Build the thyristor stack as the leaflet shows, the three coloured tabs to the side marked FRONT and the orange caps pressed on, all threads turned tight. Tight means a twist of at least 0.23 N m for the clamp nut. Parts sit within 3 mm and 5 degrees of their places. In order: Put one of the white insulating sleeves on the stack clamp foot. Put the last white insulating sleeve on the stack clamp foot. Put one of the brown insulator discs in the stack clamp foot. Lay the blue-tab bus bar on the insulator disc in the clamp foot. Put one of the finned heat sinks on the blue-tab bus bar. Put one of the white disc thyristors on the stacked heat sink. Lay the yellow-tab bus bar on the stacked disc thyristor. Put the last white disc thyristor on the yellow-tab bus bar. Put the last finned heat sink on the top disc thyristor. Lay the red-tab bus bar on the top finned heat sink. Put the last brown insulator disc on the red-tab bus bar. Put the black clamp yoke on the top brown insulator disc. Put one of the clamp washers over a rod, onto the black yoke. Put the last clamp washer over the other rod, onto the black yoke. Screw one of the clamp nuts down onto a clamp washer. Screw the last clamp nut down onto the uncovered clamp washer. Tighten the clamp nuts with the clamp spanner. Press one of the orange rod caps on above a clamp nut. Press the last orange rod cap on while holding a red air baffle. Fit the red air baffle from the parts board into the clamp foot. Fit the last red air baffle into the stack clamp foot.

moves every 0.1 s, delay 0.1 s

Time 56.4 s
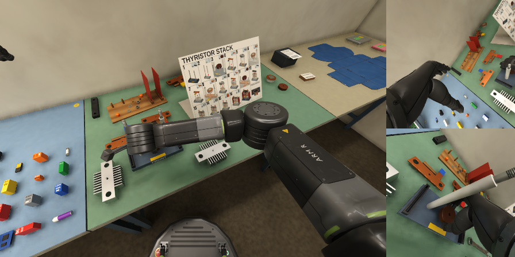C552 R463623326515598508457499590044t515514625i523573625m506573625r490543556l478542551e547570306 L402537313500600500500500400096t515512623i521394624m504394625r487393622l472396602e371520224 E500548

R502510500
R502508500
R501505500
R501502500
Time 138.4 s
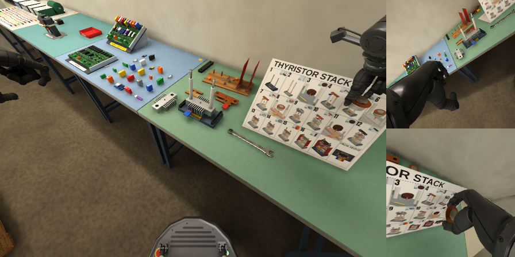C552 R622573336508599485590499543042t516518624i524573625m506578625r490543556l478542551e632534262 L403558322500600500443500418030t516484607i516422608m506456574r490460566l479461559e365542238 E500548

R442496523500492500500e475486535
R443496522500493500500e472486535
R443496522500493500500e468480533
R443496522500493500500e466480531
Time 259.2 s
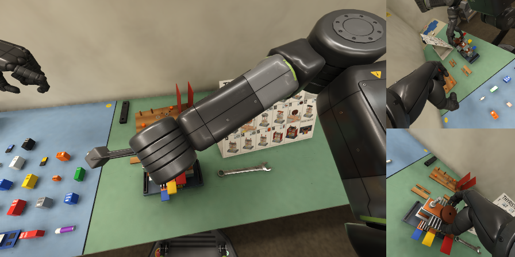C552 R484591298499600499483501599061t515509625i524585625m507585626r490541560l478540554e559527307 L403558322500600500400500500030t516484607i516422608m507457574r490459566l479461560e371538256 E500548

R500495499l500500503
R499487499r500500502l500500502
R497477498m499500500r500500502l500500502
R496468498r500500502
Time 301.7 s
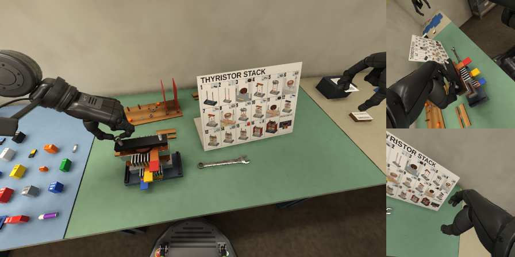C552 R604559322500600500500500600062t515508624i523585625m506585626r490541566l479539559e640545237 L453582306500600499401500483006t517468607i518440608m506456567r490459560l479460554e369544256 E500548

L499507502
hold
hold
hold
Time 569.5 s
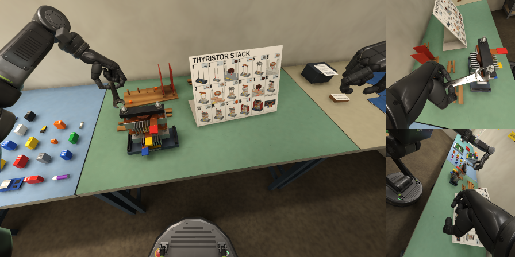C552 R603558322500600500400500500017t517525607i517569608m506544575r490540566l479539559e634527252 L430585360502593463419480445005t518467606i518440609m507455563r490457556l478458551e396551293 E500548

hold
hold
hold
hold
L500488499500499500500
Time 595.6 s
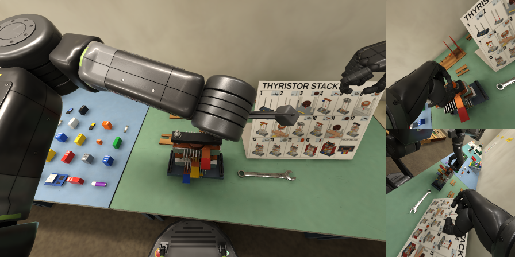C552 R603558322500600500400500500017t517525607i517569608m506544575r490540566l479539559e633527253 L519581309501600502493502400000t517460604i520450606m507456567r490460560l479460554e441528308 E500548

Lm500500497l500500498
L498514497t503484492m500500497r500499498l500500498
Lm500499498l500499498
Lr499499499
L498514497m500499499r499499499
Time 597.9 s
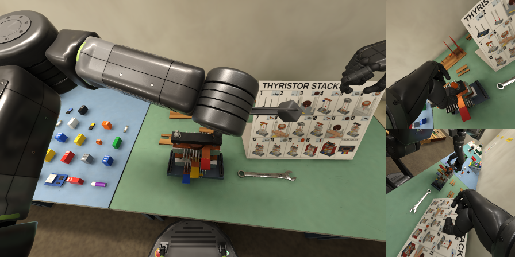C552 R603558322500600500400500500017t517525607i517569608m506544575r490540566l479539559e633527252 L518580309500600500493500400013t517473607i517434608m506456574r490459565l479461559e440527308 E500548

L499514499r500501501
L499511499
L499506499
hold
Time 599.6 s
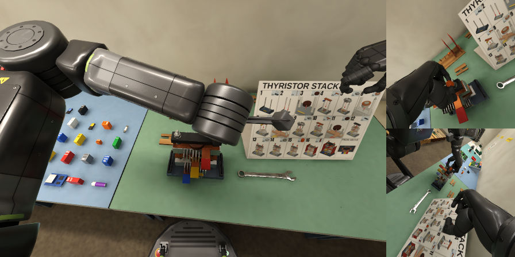C552 R603558322500600500400500500017t517525607i517569608m506544575r490540566l479539559e633527252 L518585309500600500493500400006t517469606i518440608m507456572r490460563l479461557e441530308 E500548

Lm500500497r500499498
L499498499
L499497499
hold
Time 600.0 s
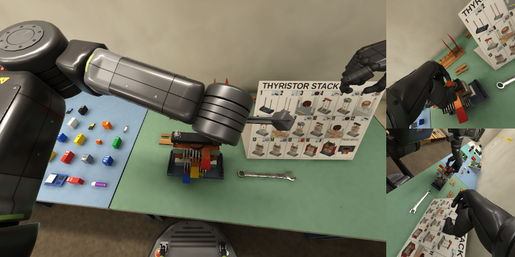C552 R603558322500600500400500500017t517525607i517569608m506544575r490540566l479539559e633527252 L518585309500600500493500400005t517468606i518440608m507456568r490459561l479460555e441530308 E500548

L499497499
L499497499
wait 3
Li501504498m500500499r500499499
Lt500498499i501505498l500499499
Lt500497499i501506498m500500498r500499498l500499498
hold
Lm500499498r499499498
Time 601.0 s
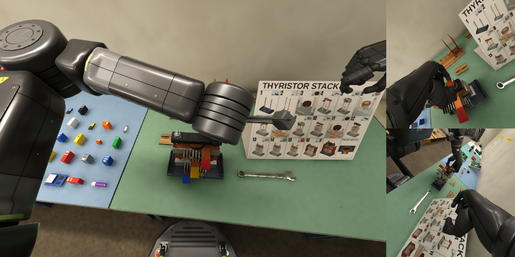C552 R603558322500600500400500500017t517525607i517569608m506544575r490540566l479539559e633527252 L518584309500600500493500400005t517468607i518441609m507456566r490458559l479459554e441530308 E500548

Li501505497l500500499
hold
Lt500498499i500503499
Lt500501500i500501500m500501501r501500501l500500501
Li500499500
Lt500502500i500498499
Lt500503500i500498499
Lt500504501i500497500
Lt500506501i499493500m500500503r499501502l500500502
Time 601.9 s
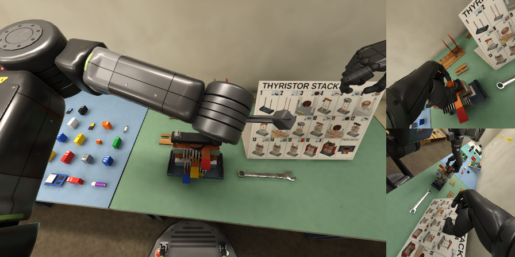C552 R603558322500600500400500500017t517525607i517569608m506544575r490540566l479539559e633527252 L518584309500600500493500400009t517471607i518438609m507456566r491458559l478459553e441530308 E500548

Lt500502499i499494499m500500505r499500503
Lm500500506r499500503l501502505
Lm500500505r500500502l501502503
L499494499r500500502l501501503
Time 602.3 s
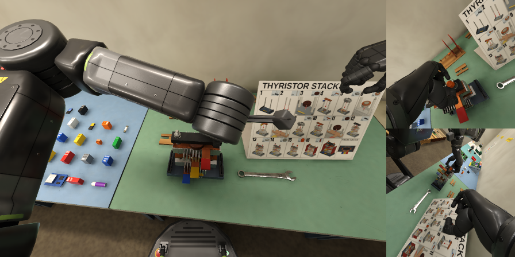C552 R603558322500600500400500500017t517525607i517569608m506544575r490540566l479539559e633527252 L518584309500600500493500400015t517474607i517432608m507456570r490458561l478460556e441530308 E500548

L499485499m500500502r500500502
L499475499r500500502l500500502
L499470499e497477494
L499472499r500501501e498473492
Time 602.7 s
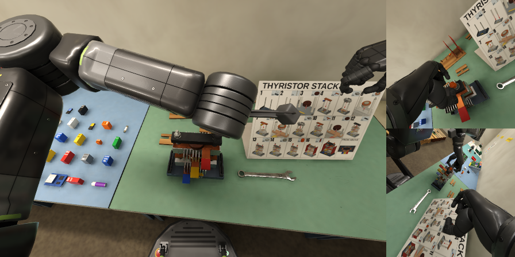C552 R603558322500600500400500500017t517525607i517569608m506544575r490540566l479539559e633527252 L518578309500600500493500400015t517474607i517432608m507456574r490458564l479461559e440525307 E500548

L499479499e498475492
L499487499r500501501e499483494
hold
Lr500501501
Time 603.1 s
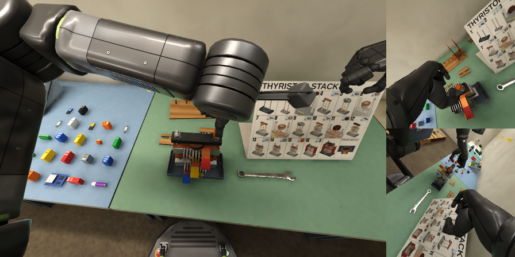C552 R603558322500600500400500500017t517525607i517569608m506544575r490540566l479539559e633527252 L518571309500600500493500400015t517474607i517432608m507456574r490459565l478461560e440518305 E500548

hold
hold
Lt500500501i500499502m500500501
Lt501506509i499492511m499499512r500501505l501500501
Lt500519516i500477517m498490532r499499524l502503513
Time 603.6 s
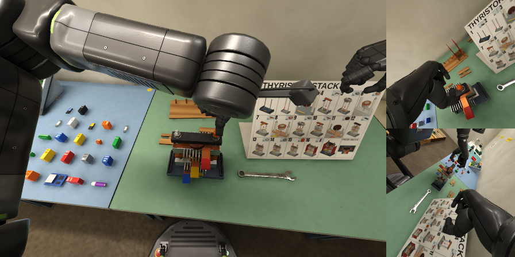C552 R603558322500600500400500500017t517525607i517569608m506544575r490540566l479539559e633527252 L518571309500600500493500400017t517475609i517430611m506457576r490460567l479461560e440518304 E500548

Lt500530516i501471514m497461547r498474550l499491537
Lt499531508i504475506m498441538r496443550l493460547
Lt498520502i504487501m499447520r499441532l492435530
Lt498509499i503495500m500474503r499455507l494443507
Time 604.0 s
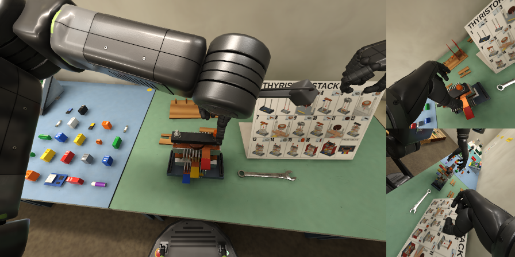C552 R603558322500600500400500500017t517525607i517569608m506544575r490540566l479539559e633527252 L518571309500600500493500400092t517508624i519398625m504404626r487414623l473428610e440518304 E500548

Lt498504499i502496499m500489500l499472495
Lr500491498l500490495
hold
hold
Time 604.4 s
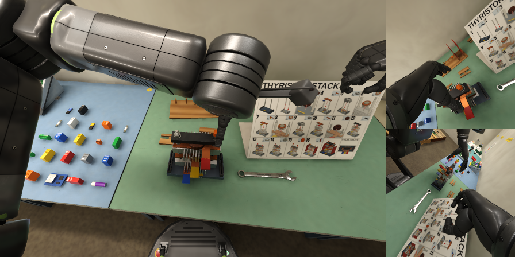C552 R603558322500600500400500500017t517525607i517569608m506544575r490540566l479539559e633527252 L518571309500600500493500400096t515512623i521396625m503394626r487394622l472399604e440518304 E500548

L499489501500501500500t500490502i500506501m501506500r500506500l500505503
L499480504500503500500t500485502i500511501m501511500r500511500l500510505
L501479513501509501500t500485501i500511500m500511500r500512500l500511505
L502487522503516502500t500490500m500511500r500512500l500511503
L503498530504520503500t500492500i500506499m500511500r500512500l500511501
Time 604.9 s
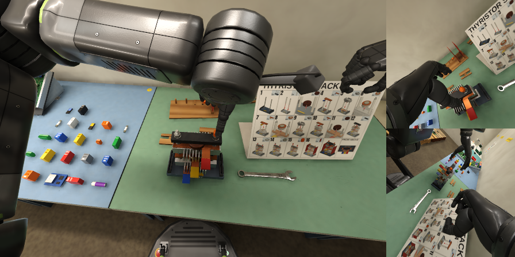C552 R603558322500600500400500500017t517525607i517569608m506544575r490540566l479539559e633527252 L518566311499600500488500401079t515499625i521407627m504403626r487404622l472407608e438516304 E500548

L503505532504521503500t500489500i500511500m500511500r500512500l500512500
L504509532503521503500t500489500i500512500m500512500r500512500l500510499
L504509531503520503500t500491500i500511500m500512500r500512500l500511500
L503509531504520503500t500491500i500512500m500512500r500512500l500512500e492514503
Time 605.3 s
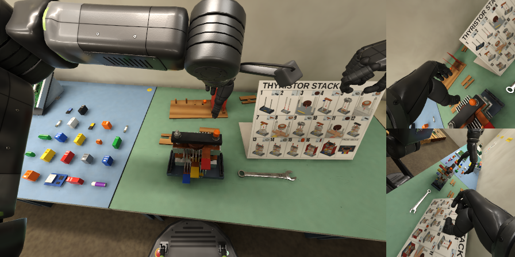C552 R603558322500600500400500500017t517525607i517569608m506544575r490540566l479539559e633527252 L520567323496600505462503407056t515487625i521418626m504416626r487418622l472422609e433521305 E500548

L503509530504521503500t500491500i500512500m500513500r500512500l500505500e491512502
L503509531504521503500t500490500i500512500m500513500r500511500l500505500
L503510530503521502500t500490500i500506500m500506500r500505500
L503509531504521502500t500495500i500505500m500505500r500503500
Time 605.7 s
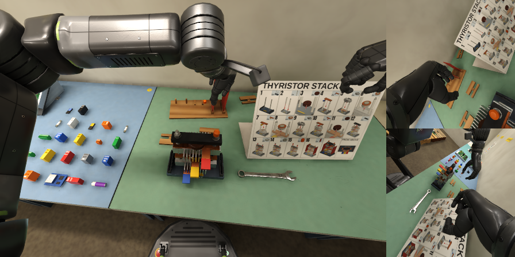C552 R603558322500600500400500500017t517525607i517569608m506544575r490540566l479539559e633527252 L522571337493599512436505423027t515475625i521433626m504434626r487434622l472432609e430528306 E500548

L502509531504521503500t500498499m500502499r500501500
L503509531504521503500t500494498i500505499m500504499
L503509531504521503500t500498500i500501500m500501500
L503509531504521503500t500499500
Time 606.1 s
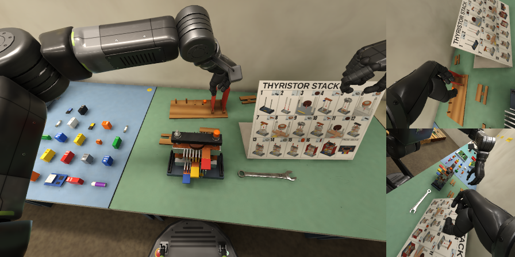C552 R603558322500600500400500500017t517525607i517569608m506544575r490540566l479539559e633527252 L524575349493598518417504444017t515469624i521438625m504437625r487436622l472434609e431535308 E500548

L503508530504521503500m500499500
L503509530503521503500
L503509531504521503500
L503509531504521503500
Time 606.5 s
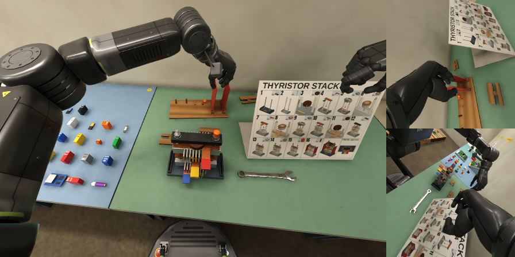C552 R603558322500600500400500500017t517525607i517569608m506544575r490540566l479539559e633527252 L525579362495597523405503469018t515470624i521437626m504437625r487436622l472434609e436541309 E500548

L503509531504521503500
L502509531504521503500
L502511530504520503500
L502516526503518503500e546503496
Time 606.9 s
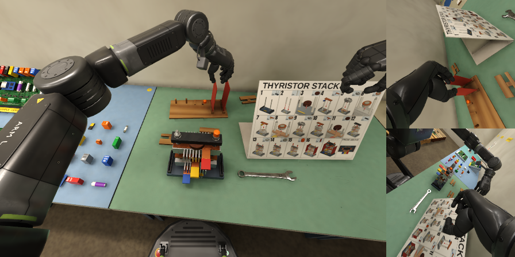C552 R603558322500600500400500500017t517525607i517569608m506544575r490540566l479539559e633527252 L527582373498596527400500492018t515470624i521437626m504437625r487436622l472434609e445545310 E500548

L501520519503514502500e542500497
L499517511
L498513505502503501500
hold
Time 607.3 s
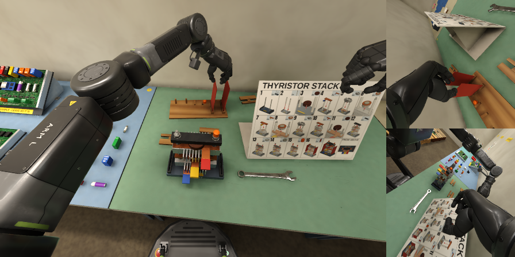C552 R603558322500600500400500500017t517525607i517569608m506544575r490540566l479539559e633527252 L528589381501595530401497511018t515470624i521437626m504437625r487436622l472434609e459547309 E500548

L498502499
hold
hold
hold
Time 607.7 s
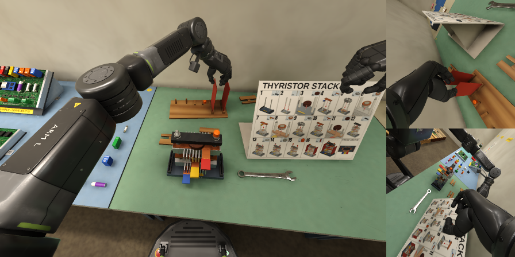C552 R603558322500600500400500500017t517525607i517569608m506544575r490540566l479539559e633527252 L528591381500595531401497512018t515470624i521437626m504437625r487436622l472434609e460547309 E500548

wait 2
L499506498500500499500
L499513498
L499518498
L499516499
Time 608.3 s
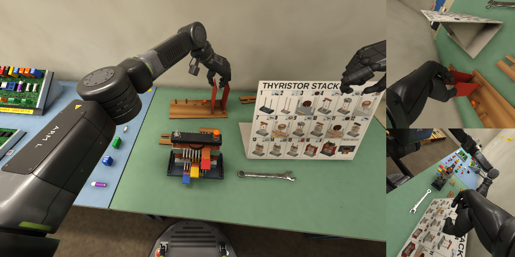C552 R603558322500600500400500500017t517525607i517569608m506544575r490540566l479539559e633527252 L528595381501595531401497512018t515470624i521437626m504437625r487436622l472434609e460550309 E500548

L499513498
L499509498
hold
hold
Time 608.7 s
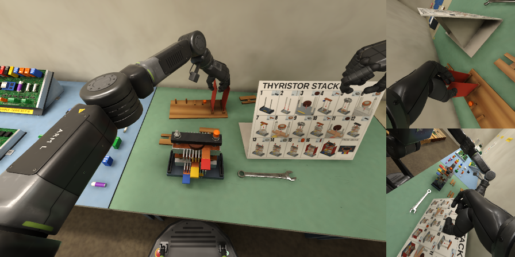C552 R603558322500600500400500500017t517525607i517569608m506544575r490540566l479539559e633527252 L528600381501595531401497512018t515470624i521437626m504437625r487436622l472434609e459552309 E500548

L498499499
Lt500496500i500506500m500505500r500505500l500505500
hold
Lt500496500i500506500m500505500r500506500l500505500
Lt500496500i500506500m500505500r500506500l500505500
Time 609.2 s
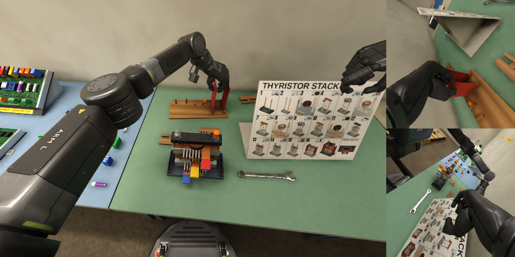C552 R603558322500600500400500500017t517525607i517569608m506544575r490540566l479539559e633527252 L528600381501595531401497512010t515466624i521442626m504441625r487441622l472439609e459553309 E500548

Lt500496500i500506500m500505500r500506500l500505500
Lt500496500i500506499m500505500r500506500l500505500
Lt500496500i500504499m500505500r500505500l501506500
Lt500495498i500504498m500501499r500506500l501507500
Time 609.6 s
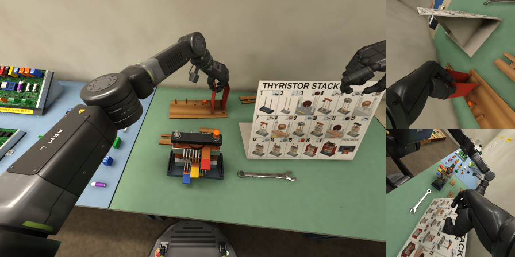C552 R603558322500600500400500500017t517525607i517569608m506544575r490540566l479539559e633527252 L528600381501595531401497512002t515463625i521447626m504447625r487448622l472445609e459553309 E500548

Lt501485494i499509496m500502498
Lt503476489i498515494m500504497
Lt503474488i498516493m500505497r501505498l500501500
Li499517493r501506497l500501500
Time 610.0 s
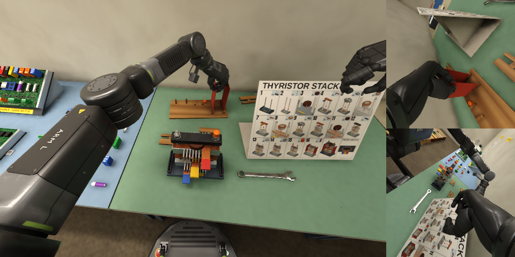C552 R603558322500600500400500500017t517525607i517569608m506544575r490540566l479539559e633527252 L528600381501595531401497512000t515460623i519447626m504448624r487451622l473450609e459553309 E500548

L499495498i501517493m501505498
L499488498i503517493
L499479499500500500500
L499474499
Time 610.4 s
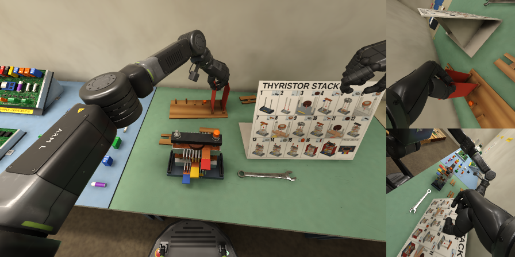C552 R603558322500600500400500500017t517525607i517569608m506544575r490540566l479539559e633527252 L528597381501595531401497512000t515461623i517448625m505449624r487452622l473451609e459551309 E500548

L499474498
L499479498t503475489i503518492r501502499
L499486498
L499493499
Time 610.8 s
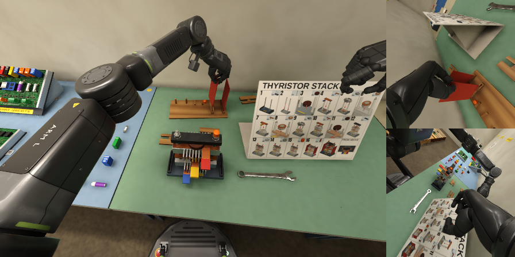C552 R603558322500600500400500500017t517525607i517569608m506544575r490540566l479539559e633527252 L528589381501595531401497512000t516460623i519447626m505449624r488453621l473451609e460547309 E500548

hold
Lt501476489r500502499
hold
hold
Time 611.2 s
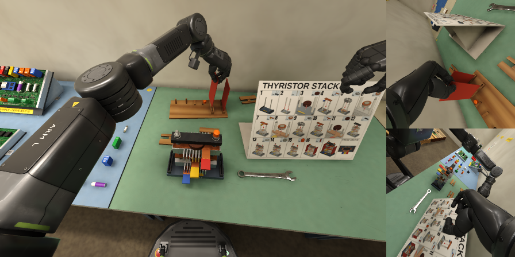C552 R603558322500600500400500500017t517525607i517569608m506544575r490540566l479539559e633527252 L528589381501595531401497512000t516460624i520447626m505449624r487453621l473451609e460547309 E500548

hold
hold
L490494495499499500500
L479488490499497499500e464495505
L465481484498495499500e444492504
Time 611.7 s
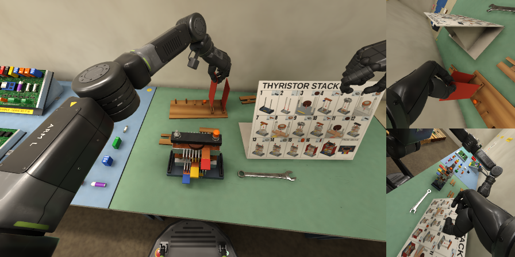C552 R603558322500600500400500500017t517525607i517569608m506544575r490540566l479539559e633527252 L526588380500595530401497511000t516460624i520447626m505449624r487453621l473451609e459547309 E500548

L455476478497494499500e436489500
L450474476496493499500t500476489r501503499e438489495
L449472475496493499500e440488490
L450472475496493499500e446487487
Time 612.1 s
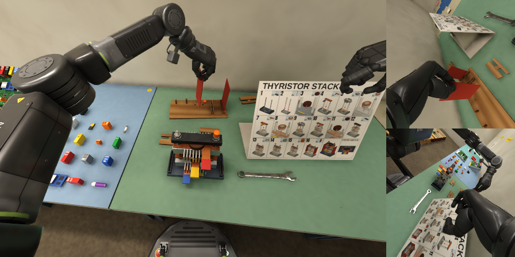C552 R603558322500600500400500500017t517525607i517569608m506544575r490540566l479539559e634527252 L510580373500596527400499503000t516460624i520447626m505449624r487453622l473451609e436543309 E500548

L449472475496493499500
L448472476496493498500
L447472476496492498500
L447472476496492499500
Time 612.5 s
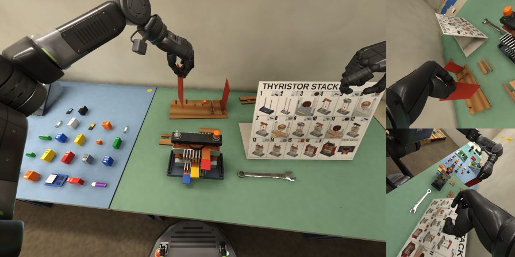C552 R603559322500600500400500500017t517525607i517569608m506544575r490540566l479539559e634527252 L488569363499598522400501492000t516460624i520447626m505449624r487453622l473451609e410539301 E500548

L449472476496493499500e461487475
L449472476496493499500
L449473476496493499500
L448473475496492499500
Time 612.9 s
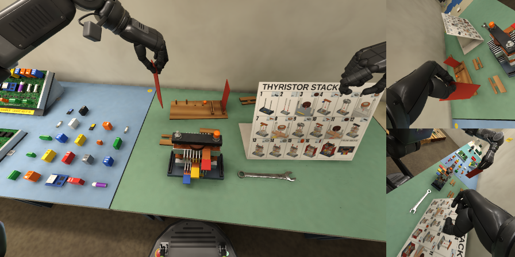C552 R603559323500600500400500500017t517525607i517569608m506544575r490540566l479539559e634527252 L472560355499598518401502483000t516460624i520447626m505449624r487453622l473451609e399536294 E500548

L448472476496493499500t499476489
L448472476496493499500
L449473476496493499500
L449473476496493500500e478493470
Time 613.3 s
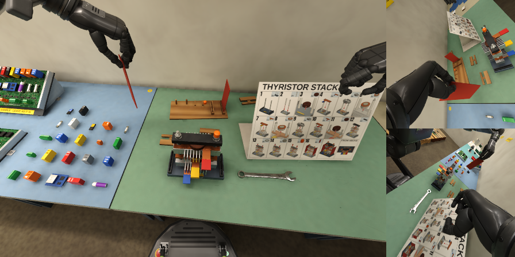C552 R603559323500600500400500500017t517525607i517569608m506544575r490540566l479539559e634527252 L452550346499599513403502474000t516460624i520447626m505449624r487453622l473451609e387535283 E500548

L449473476496493500500
L448472476496493499500
L449472476496492499500
L448472476496492499500
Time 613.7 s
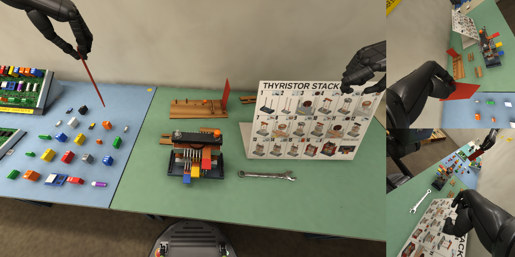C552 R603558322500600500400500500017t517525607i517569608m506544575r490540566l479539559e634527252 L430538336499600507407502463000t516460624i520447626m505449624r487453622l473451609e378532269 E500548

L449473475496493499500
L450474476497493499500e491494480
L453475478497493500500
L460479481497494500500
